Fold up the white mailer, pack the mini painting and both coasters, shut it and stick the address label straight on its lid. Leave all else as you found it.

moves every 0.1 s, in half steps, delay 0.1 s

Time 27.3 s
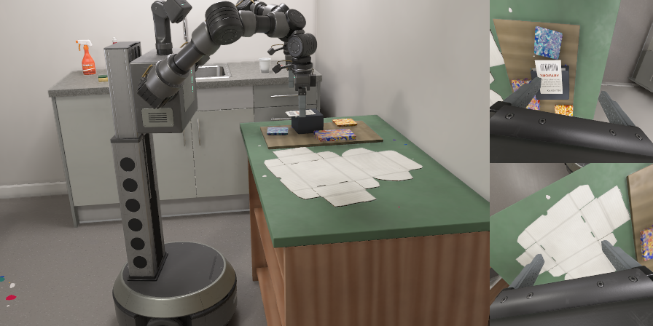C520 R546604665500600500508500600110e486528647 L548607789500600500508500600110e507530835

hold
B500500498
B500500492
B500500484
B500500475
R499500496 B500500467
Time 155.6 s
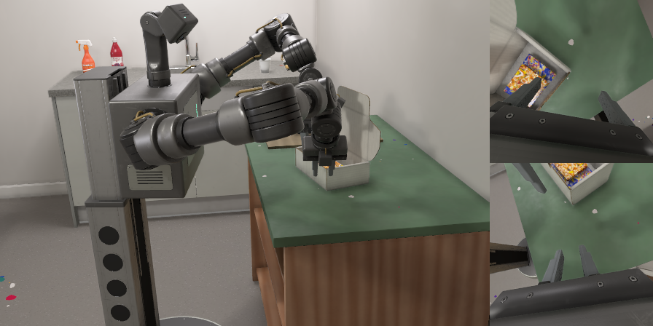C520 R552624582502586552600499498030e522556494 L554623627513599489434500425110e525541695

B500500565
B500500560
B500500555
B500500549
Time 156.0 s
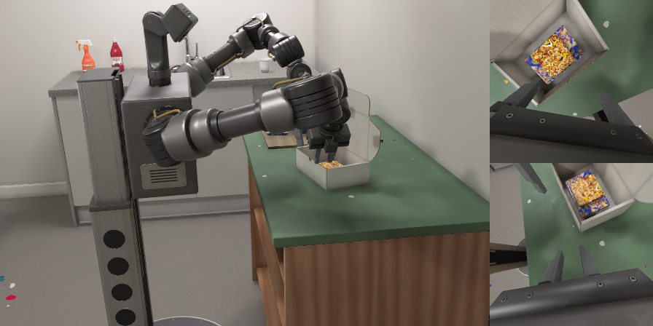C520 R554624605493586551599499516030e541556512 L548623650515599491449500414110e508541711

L500500498 B500500543
B500500538
R500500498 B500500532
B500500526
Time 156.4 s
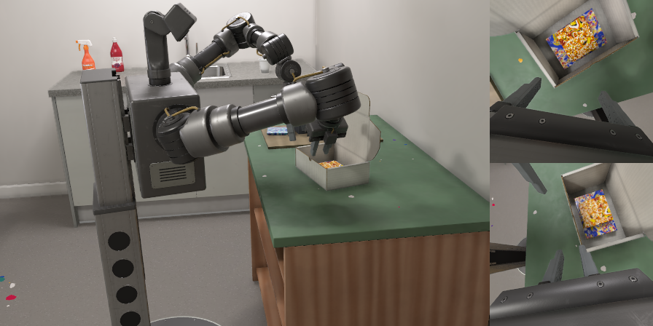C520 R554624620487586550596499528030e550556525 L542623664516599493460500409110e496541719

R500500498 B500500519
L500498498 B500500512
R500498496
hold
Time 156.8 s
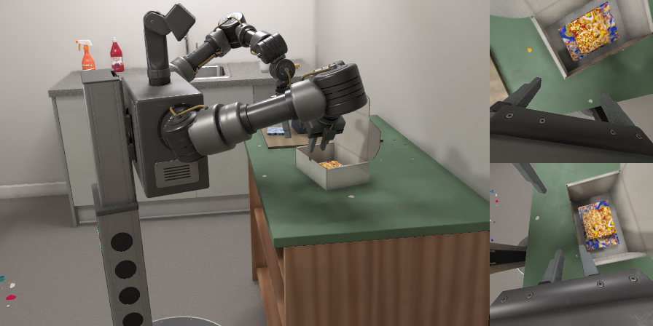C520 R553624626484586549594499533030e553556530 L539623669516599494464500407110e491541721

hold
hold
L500500500
hold
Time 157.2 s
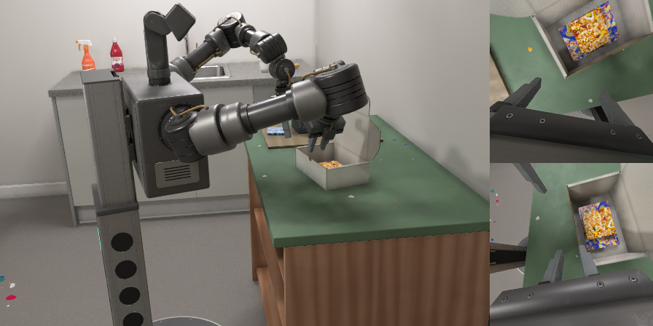C520 R553623626484586549594499533030e553556529 L539623669516599494464500407110e491541721

hold
R523490488496500500500 L498504526500498500500
R546478476494500498500 L494508554500496500500
R569468467492500497500 L492510582500494500500
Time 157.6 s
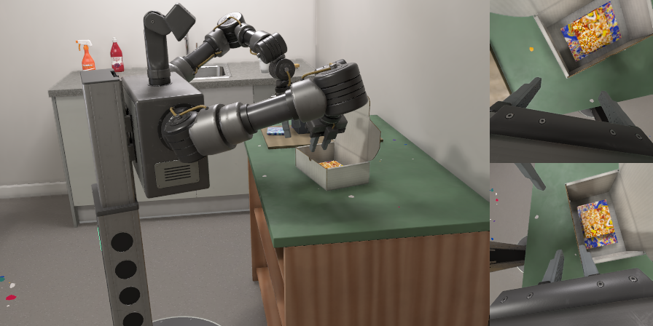C520 R557621623485587548594499533030e552554529 L539624674516599494465500406110e489542724

R575466462488500497500 L491512594500492500500
R586460455488500497500 L492514606500490500500
R588458453488500497500 L489516611500490500500
R592458451486500495500 L488516621500490500500e441518562
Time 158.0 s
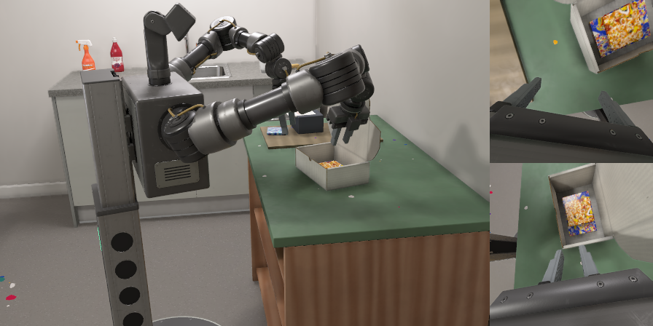C520 R574614614486590541594500533030e550547531 L537626694516599495471500404110e480546737

R592458453486500495500 L488516627500490500500
R590460455486500495500 L487518633500488500500
R584464456488500497500 L487518633500488500500
R573468462488500497500 L488518629502488500500
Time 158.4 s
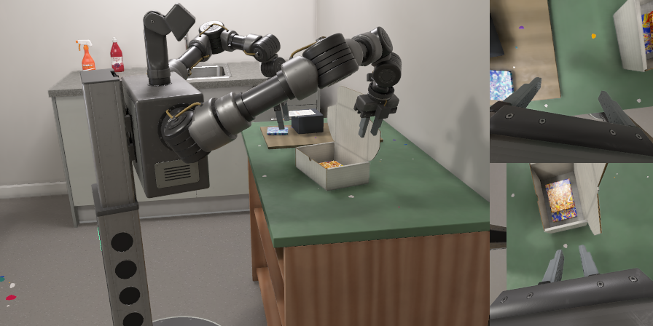C520 R592606605488594533594500533030e548540542 L534630720517598496478499402110e468551748

R561472469490500497500 L488518629502490500500e455518533
R535484483 L488516623502490500500
R515494493 L489514617500490498500
L489514608502490498500
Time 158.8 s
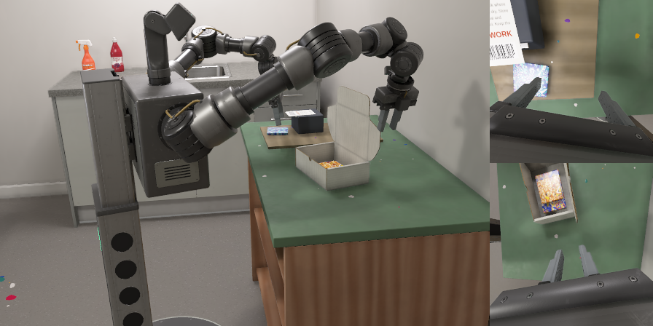C520 R600602601489595530594500533030e547537552 L532634746517598497486499401110e460555754

L490514598502492500500
L493512584502492500500
L494510570500494500500
L497504540
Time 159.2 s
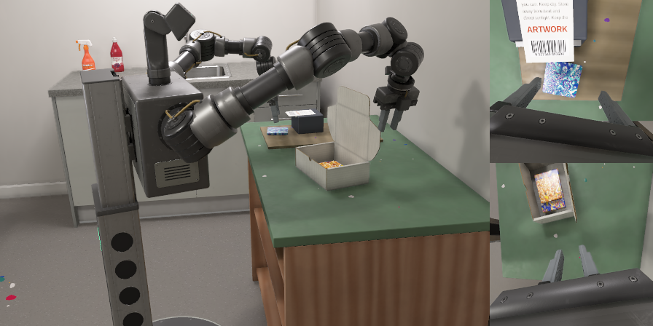C520 R600602601489595529594500533030e547537552 L531636763517598498491499400110e458558756

L499500516502498500500
hold
hold
hold
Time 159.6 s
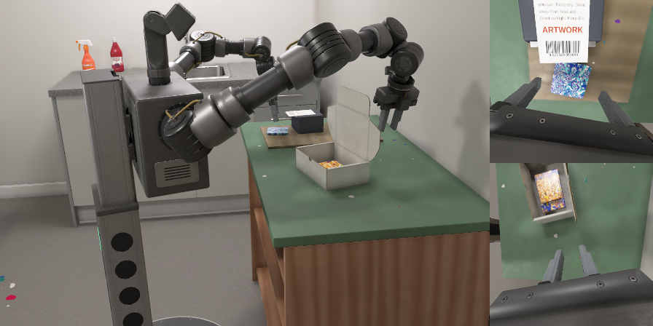C520 R600602601489595529594500533030e547537552 L530636765517599499492500400110e458559756

L496520502
L494542504
L494556504500498500500
L498554502
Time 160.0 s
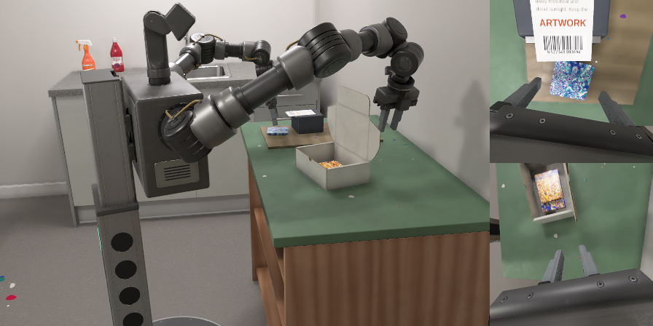C520 R600602601489595529594500533030e547537552 L530643766517599499492500400110e458562757

L500548500
L500536498
L500522498
L500514500
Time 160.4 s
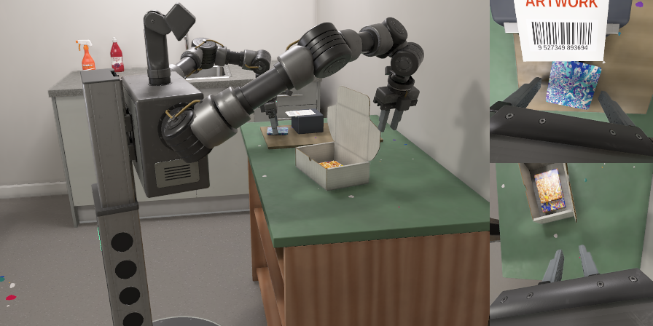C520 R600602601489595529594500533030e547537552 L529651766517599499492500400110e459567758

hold
hold
hold
L498500498500500500471
hold
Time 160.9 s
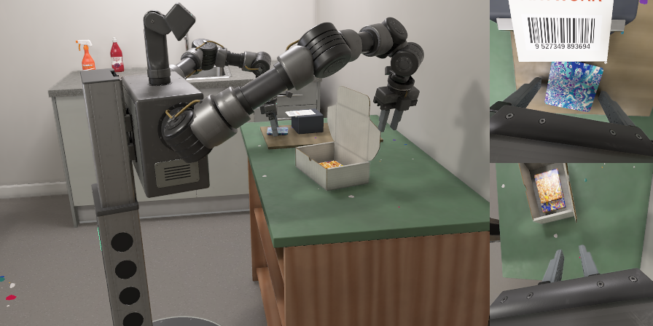C520 R600602601489595529594500533030e547537552 L530652766517599499492500400106e459567758

L500500500
hold
hold
hold
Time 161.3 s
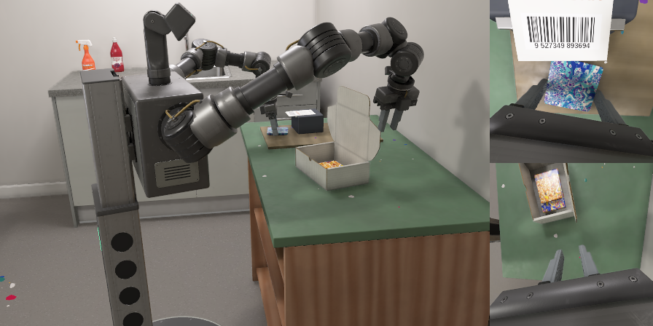C520 R600602601489595529594500533030e547537552 L530652766517599499492500400087e459567758

hold
L500498500500500500490
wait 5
L500494500
L498486500
L498470498
L498458494500502500500
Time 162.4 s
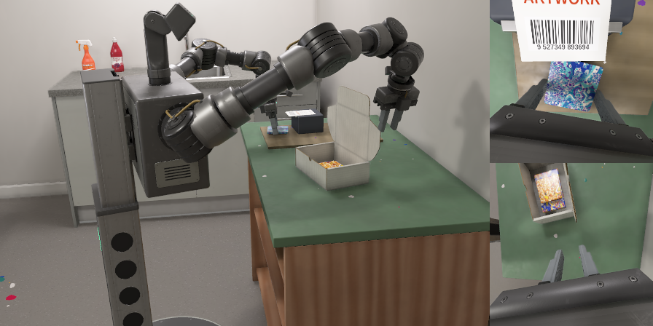C520 R600602601489595529594500533030e547537552 L529649766517599499492500400087e458566758

L501458468500508500500
L501466436500516500500
L505474408500522500500
L513476393500526500500
